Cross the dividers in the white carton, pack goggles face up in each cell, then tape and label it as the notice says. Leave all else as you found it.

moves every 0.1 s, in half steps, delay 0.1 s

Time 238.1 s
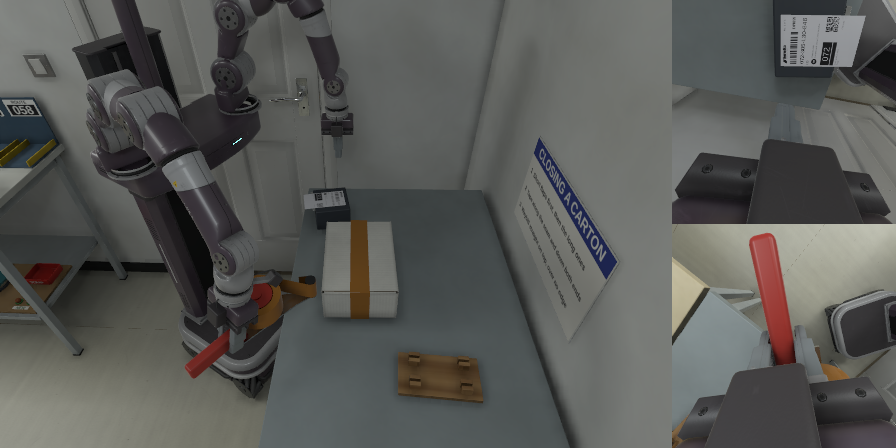C542 R441679359478597486431495572026e419577406 L499669521500600500400500506000e469549527

R448496479489566501500
R464496487492542501500
L499500502
Re501488493
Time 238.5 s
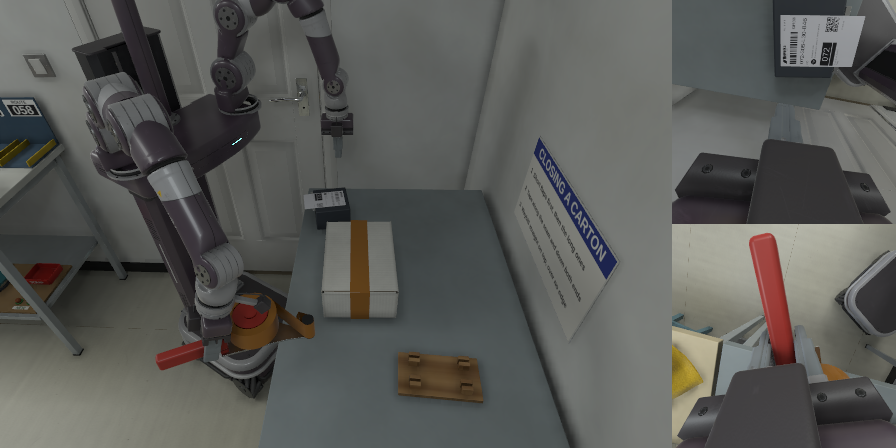C542 R433679355473596490464500593026e416579403 L499669521500600500400500506000e469549527

R502496504502500497500
R500496503
hold
hold
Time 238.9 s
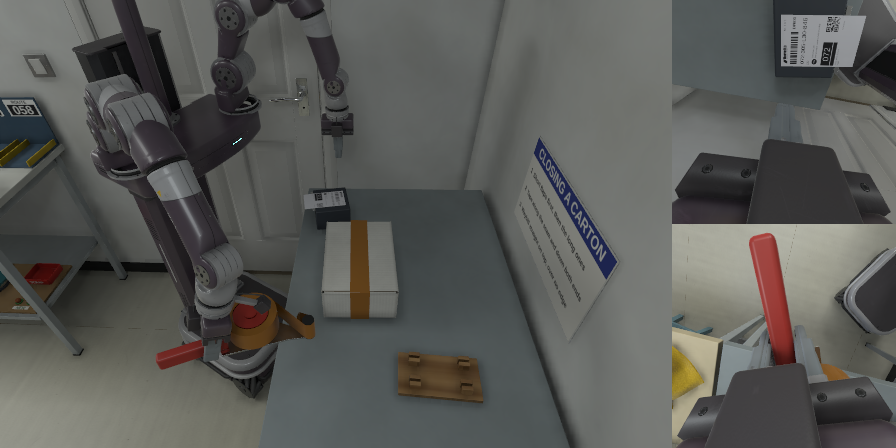C542 R433679356473596490465500594026e416578402 L499669521500600500400500506000e470549527

hold
R499494504500500497500 L499498504
R501494506 L501500506
R501494506
hold
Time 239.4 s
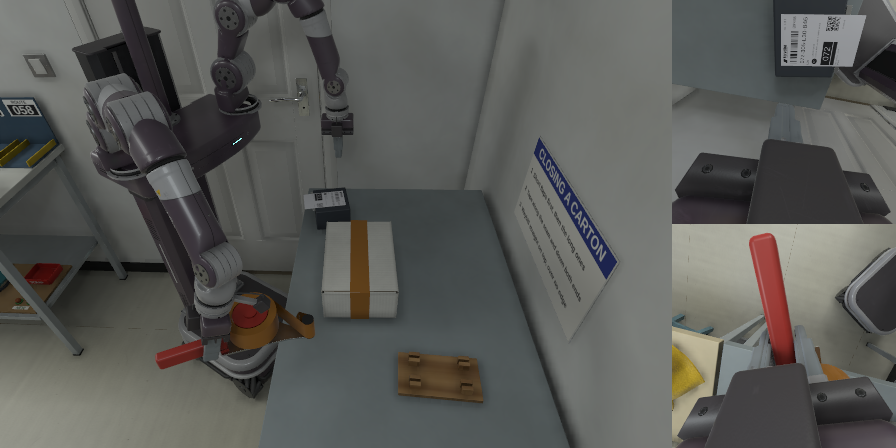C542 R433679356473596490465500594026e416577403 L499669521500600500400500506000e470549528

hold
hold
B501499504
L498498503 B502496511
B504493520
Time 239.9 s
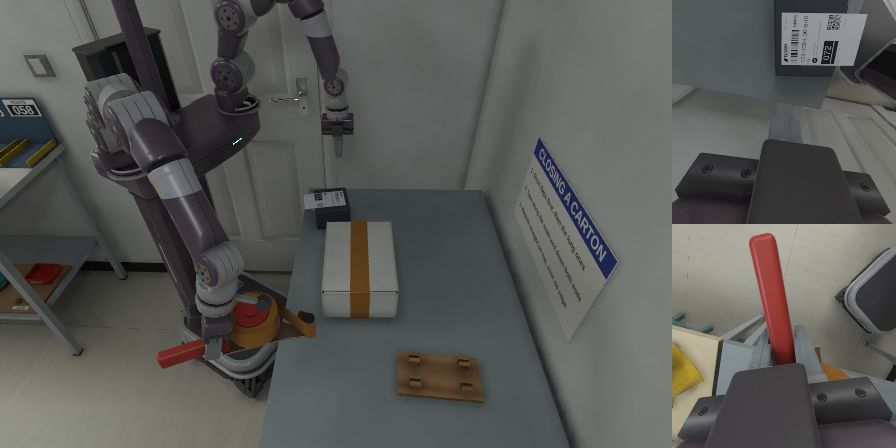C542 R434678356473596489464500593026e416577403 L499669522500600500400500505000e470549528

B506490529
B508487538
B510484546
B512482554
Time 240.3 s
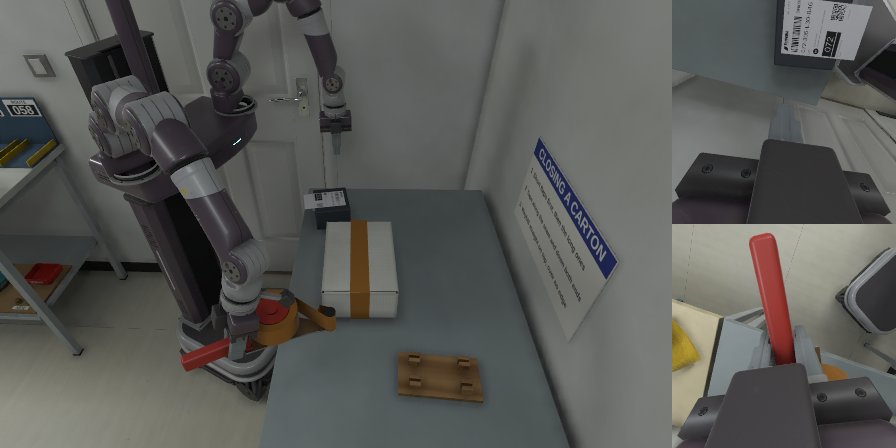C542 R447678356474596487456500590026e424577401 L497670527500600500400500496000e468549530

B514480561
B515478568
R499496502 B516476572
B517475577
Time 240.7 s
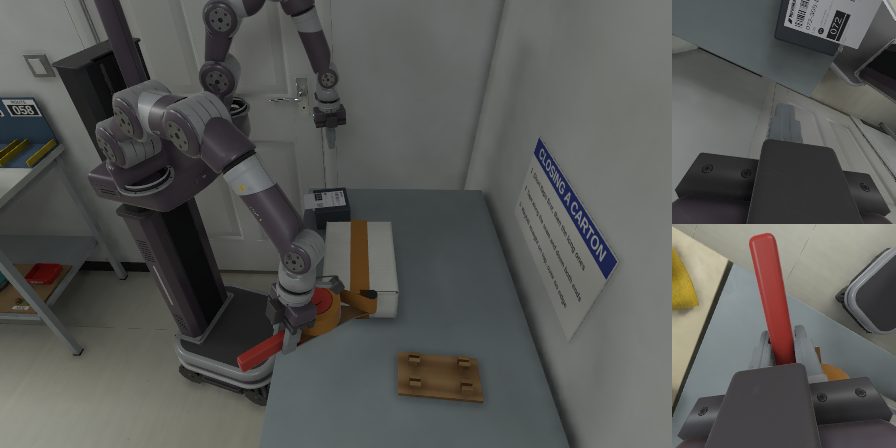C542 R474678359477596483440500580026e442577399 L492669536500600500402500478000e463549534

R498496503502500497500 L497498500 B518473581
R499496502 B518473583
B519472585
B520472586
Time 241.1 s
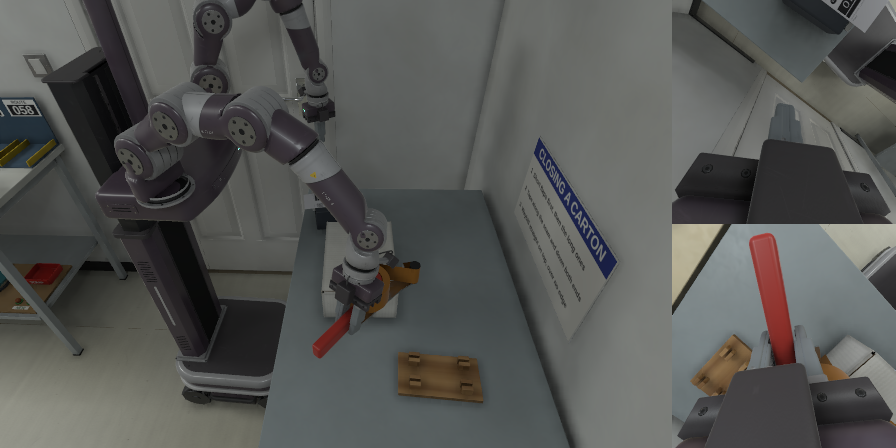C542 R506678370482596478423500564026e466577402 L482669547500600500410500456000e455549537

B520471587
B519472585
B518473583
B518475579
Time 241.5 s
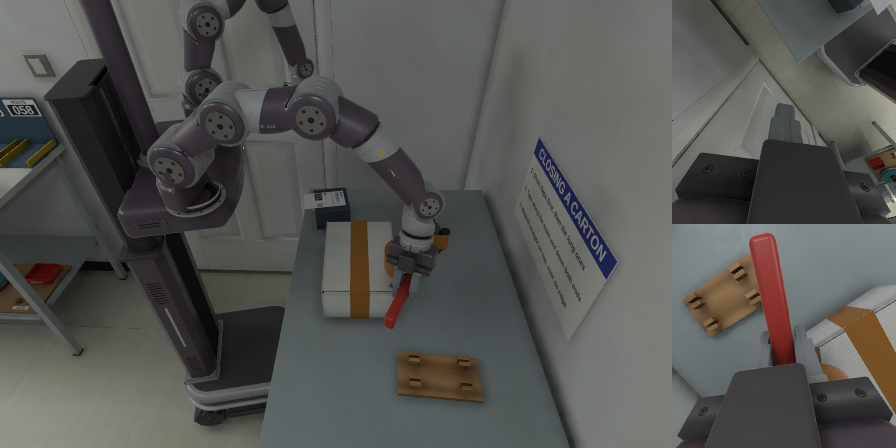C542 R537679390488596475410500543026e490577411 L471669555500600500424500435000e446549539

B517475576
B516477570
B514478565
B513481558
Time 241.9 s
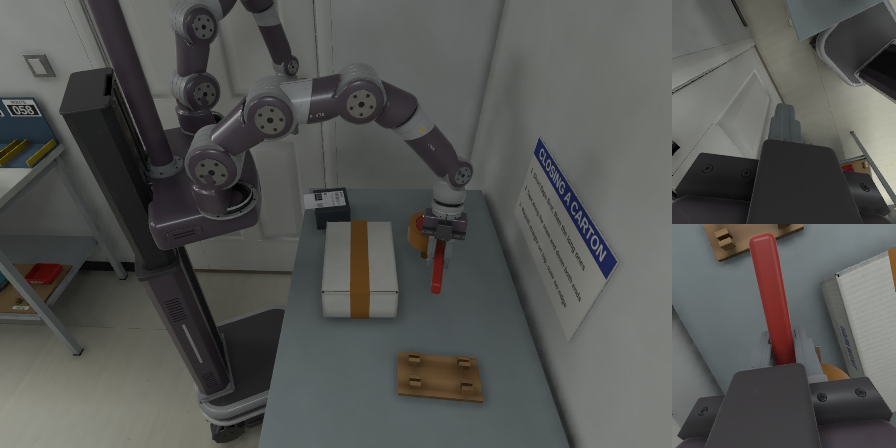C542 R559679413494596473403500523026e509577423 L459669560500600500439500421000e438549539

B511483551
B509486544
B507488536
B506490527
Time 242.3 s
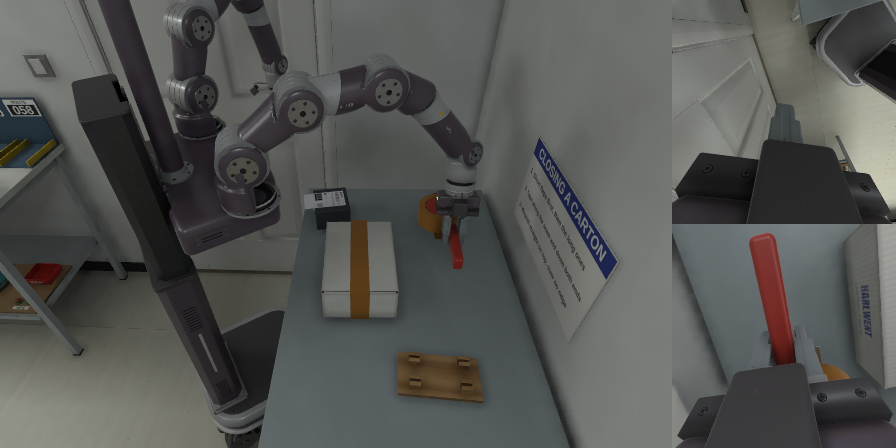C542 R571679431498596472400500508026e520577435 L450669562500600500451500413000e432549538

B504493518
B502497509
hold
hold
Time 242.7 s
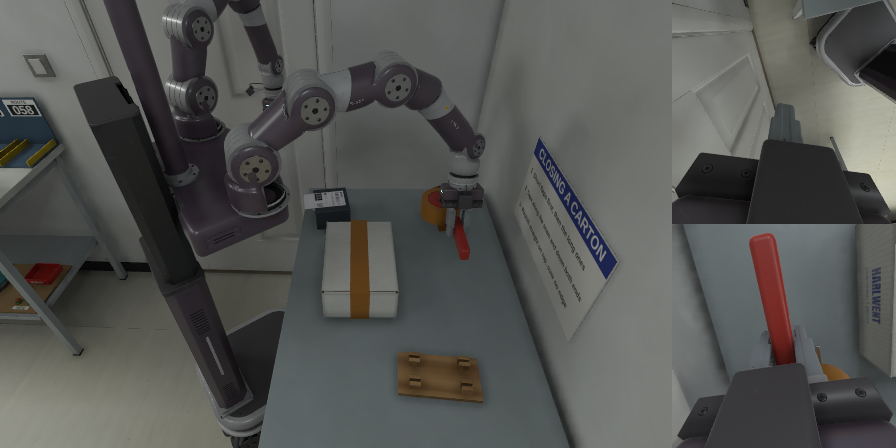C542 R574679436499596472400500504026e524577439 L448669562500600500455500411000e430549538

hold
hold
hold
R498526499
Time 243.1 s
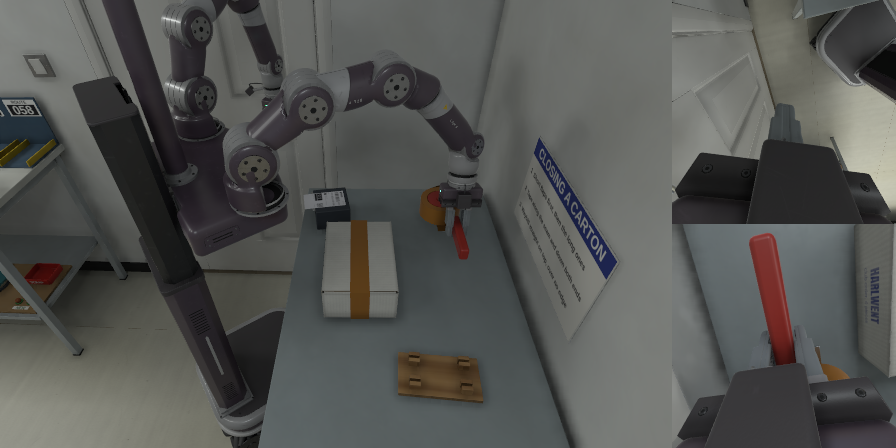C542 R574678437499596472400500504026e524577439 L448669562500600500455500411000e431549538

R498560499
R497590498
R500602497
R498600499
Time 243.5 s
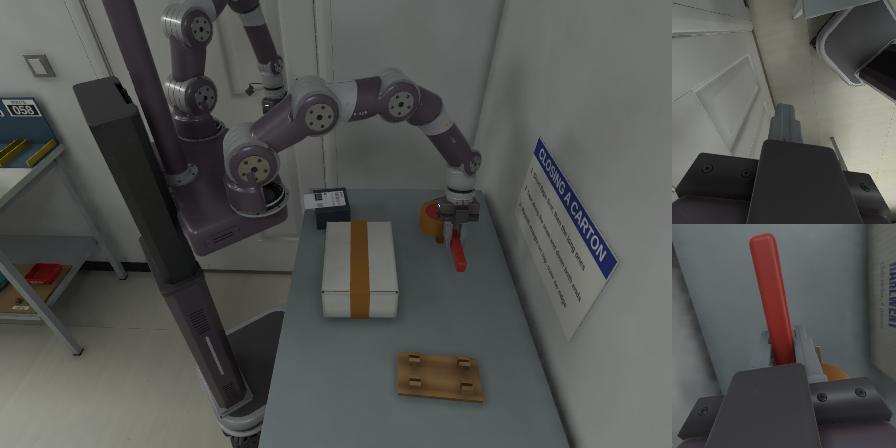C542 R574692436499596472400500505026e527586440 L448669562500600500455500411000e431549538

R498586499503498500500
R497566500
R496550499
R497534500
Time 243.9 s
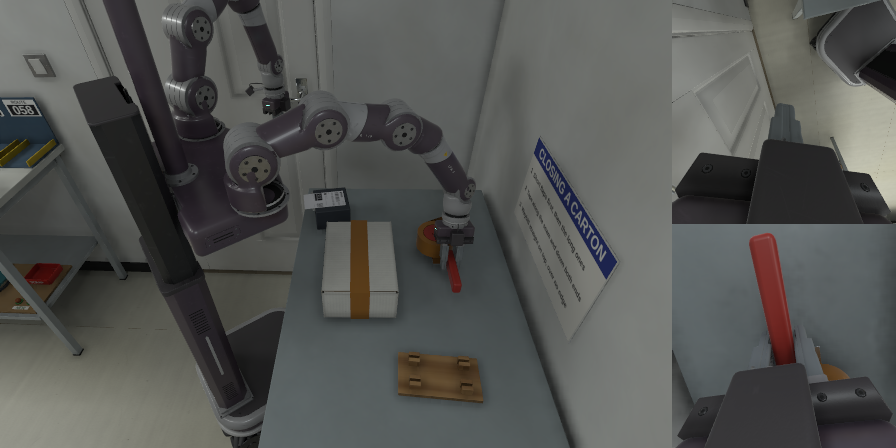C542 R575710436499596472400500504026e530602440 L448669562500600500455500411000e430549538

R497526500
R499512502
R497504500497500500526
hold
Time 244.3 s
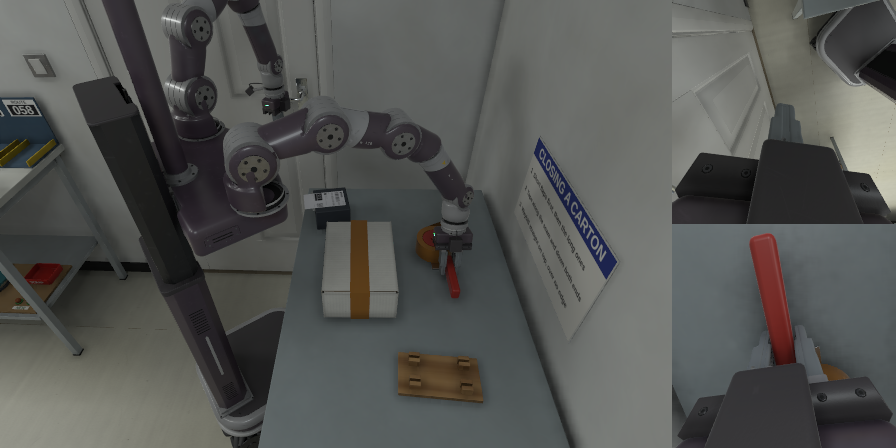C542 R575714436499596472400500504026e530608440 L447669562500600500455500411000e431549538

R497502500500500500500
hold
hold
R497496498
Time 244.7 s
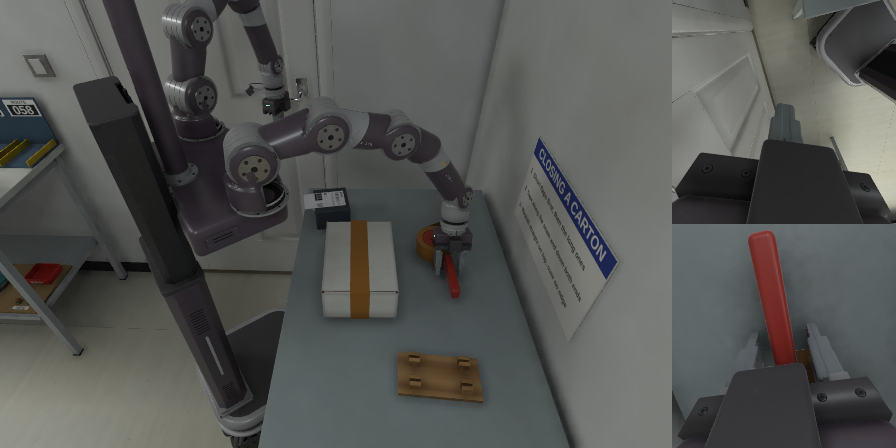C542 R575715436499596472400500504052e530608440 L448669562500600500455500411000e431549538

hold
hold
hold
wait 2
R497474500 L479516468488502509500
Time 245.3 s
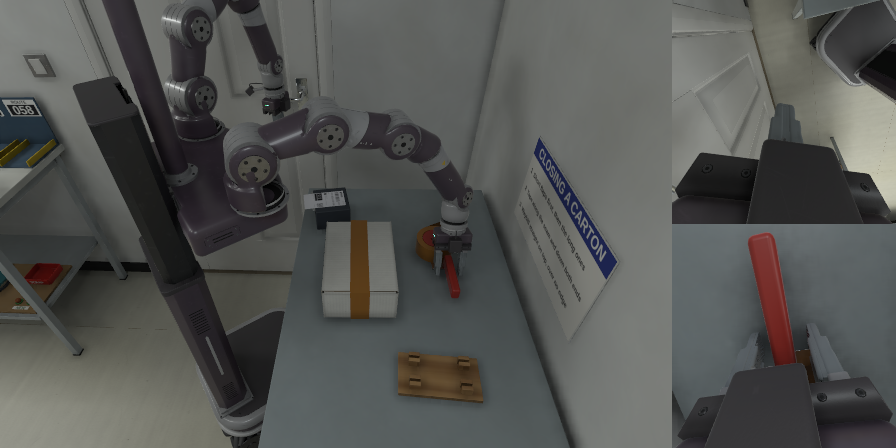C542 R574715436499596472400500504052e530608440 L448669562500600500455500411000e431549538

R497452500 L464540442481506515510
R500438500 L480570451489510507507
R500436500 L509588485508514493500
R500424500 L545584530531514476506
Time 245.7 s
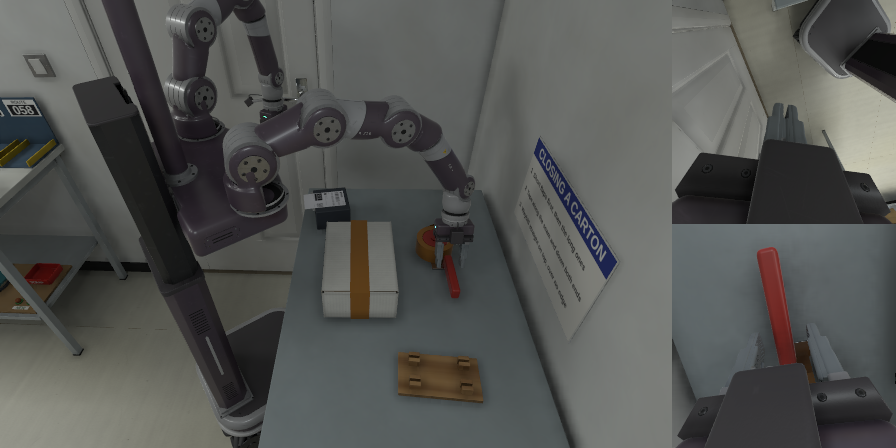C542 R574705436500596472400501504052e530601440 L444680554495600493451491413004e434554541

R498414499 L575568566550514463512
R497416498 L593546580557514453500
R498430499 L599530572558516449506
R498458499 L606512552553520445500
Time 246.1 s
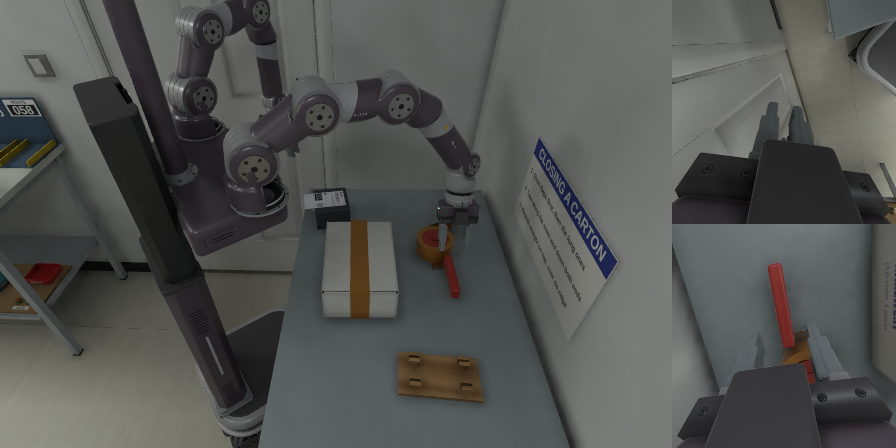C542 R574689436500596472400501503052e527587440 L460694566521595524445531423022e441569545

L613496530548526441504
L613480505542530439500
L609468484538536438500
L599460461535540441500
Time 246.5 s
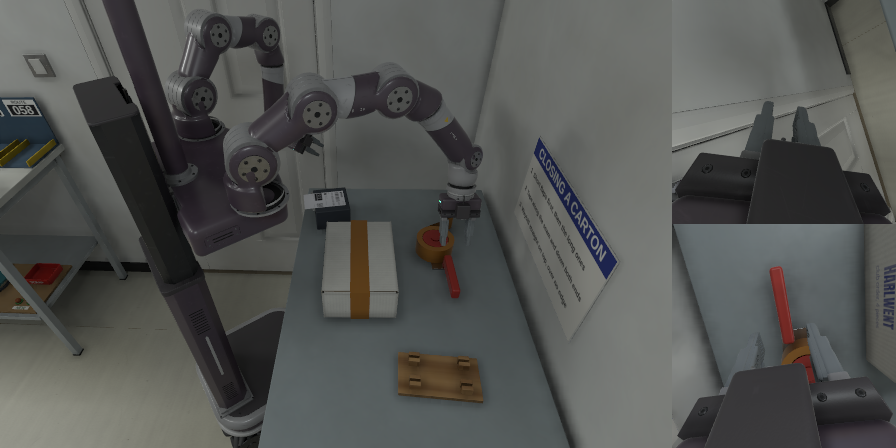C542 R574686436499596472400500504052e526583439 L482693571560568543454573449026e446583545

L588456439534544443500
L574458418535548446500
L559466404534550450500
L540478400529548457500
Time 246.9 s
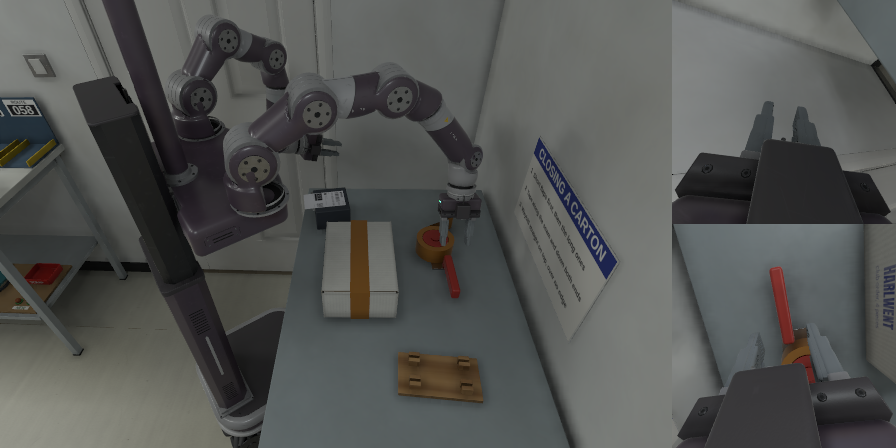C542 R574686436499596472400500504052e526583439 L500686558590530531475595481026e449598542

L524490407524540466500
L510496442514526478500
hold
L498496496
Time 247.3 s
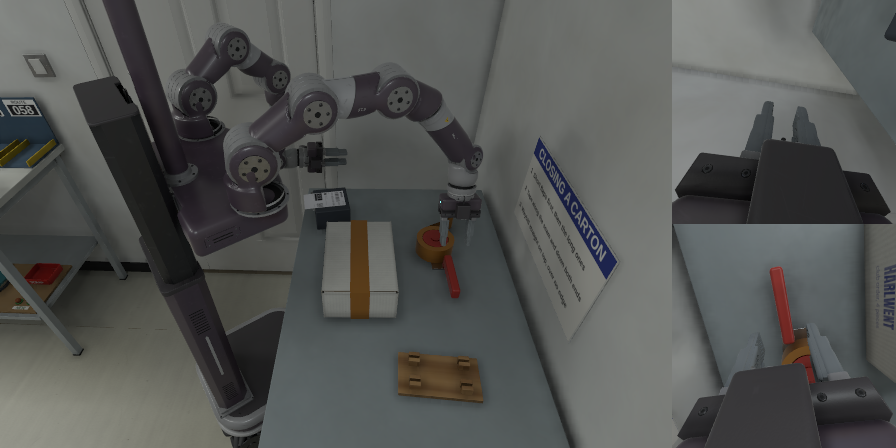C542 R574686436499596472400500504052e526583439 L505684543599508511492600499026e451611539

L498496499501500498500
hold
hold
hold
hold
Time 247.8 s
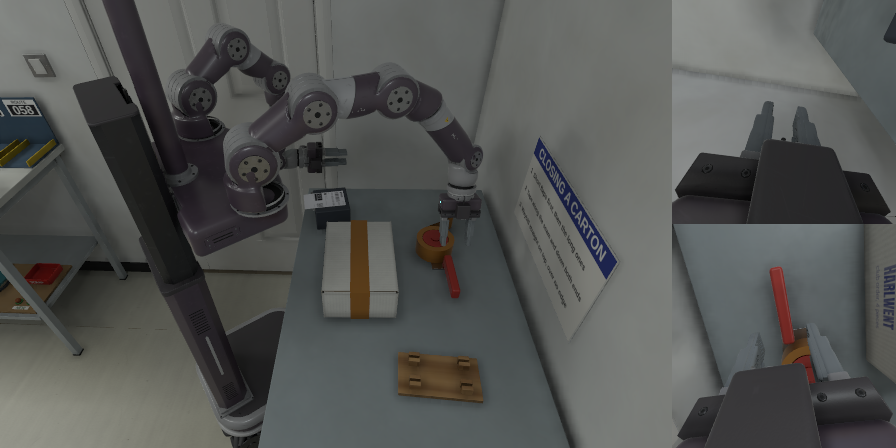C542 R574686436499596472400500504052e526583439 L505684543599507511493600499026e451612539

B497499500
B488498500
B475495500
B462492501
B451490501
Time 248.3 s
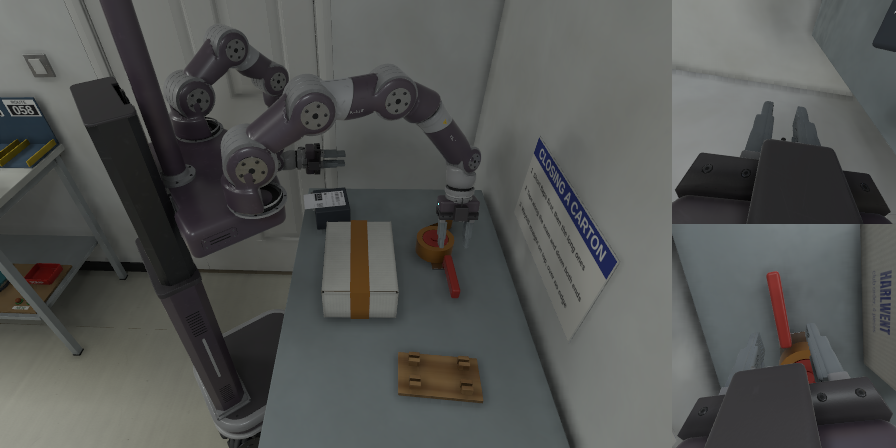C542 R572687433499596471400500504052e523583436 L502685540599508511492600499026e447612536

B443489501
B438488501
B437487501
B438487501
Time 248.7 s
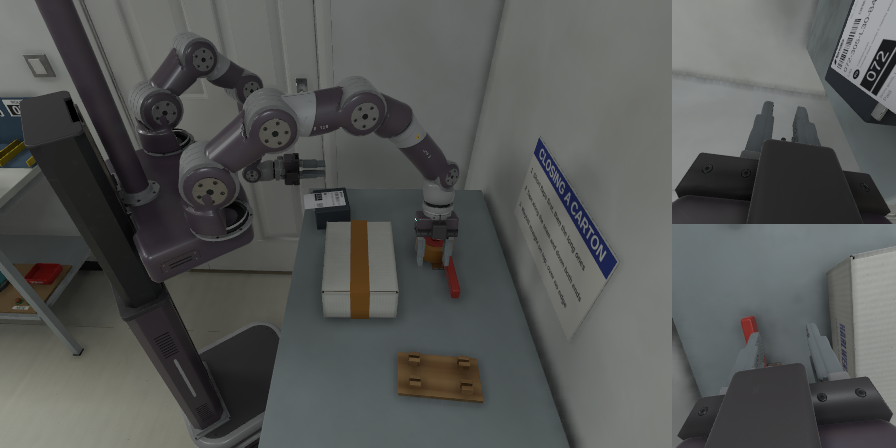C542 R554686417499596472400500503052e506583420 L484684523599507511493600499026e430612520

B441488500
B448490500
L499500502 B458492500
B470494501
